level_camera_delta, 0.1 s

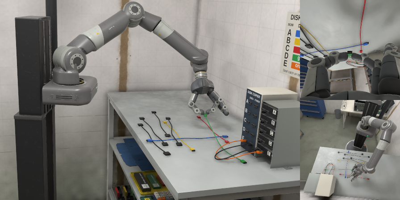R 290 517 1729, 12 88 -47, 99 -11 5, 8, tips 0 -17 158, 30 108 170, 0 14 160, -30 95 176. Base. Camera 613, 1 26 97, 100 -5 0

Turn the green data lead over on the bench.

R496456513513518501492t500504498i500500500m500495497r500500500 B500500500
